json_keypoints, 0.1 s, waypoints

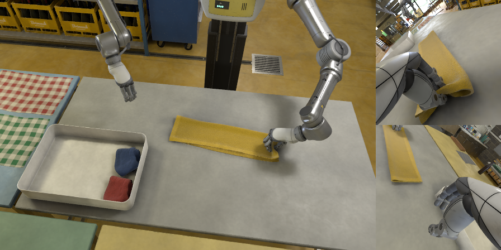R 583 -404 166, 0 0 -100, 77 64 0, 44, tips 14 20 134, 24 81 136, 6 81 135, -12 81 131. L 663 250 20, -1 -14 -99, 9 99 -14, 11, tips 15 -30 135, 25 -57 136, 7 -58 135, -11 -53 132. Base. Camera 1423 -20 1065, -61 -9 -79, -15 99 1
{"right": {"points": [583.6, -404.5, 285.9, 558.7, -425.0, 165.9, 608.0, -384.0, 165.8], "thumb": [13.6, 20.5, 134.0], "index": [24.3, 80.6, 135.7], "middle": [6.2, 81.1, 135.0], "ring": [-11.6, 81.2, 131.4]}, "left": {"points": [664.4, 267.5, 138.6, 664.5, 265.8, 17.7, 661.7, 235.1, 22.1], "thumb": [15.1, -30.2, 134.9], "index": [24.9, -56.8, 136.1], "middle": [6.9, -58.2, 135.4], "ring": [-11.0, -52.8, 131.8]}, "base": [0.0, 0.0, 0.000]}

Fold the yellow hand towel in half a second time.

{"right": {"points": [584.4, -404.4, 285.7, 558.6, -425.0, 165.9, 608.6, -383.7, 165.6], "thumb": [14.0, 21.1, 134.5], "middle": [6.2, 81.1, 134.9]}, "left": {"points": [664.2, 267.7, 135.0, 663.6, 260.5, 14.8, 661.7, 240.8, 17.6], "thumb": [15.2, -32.4, 134.6], "index": [24.8, -51.9, 134.8], "middle": [6.8, -54.2, 135.1], "ring": [-11.0, -51.6, 131.4]}, "base": [0.3, -0.8, 0.001]}
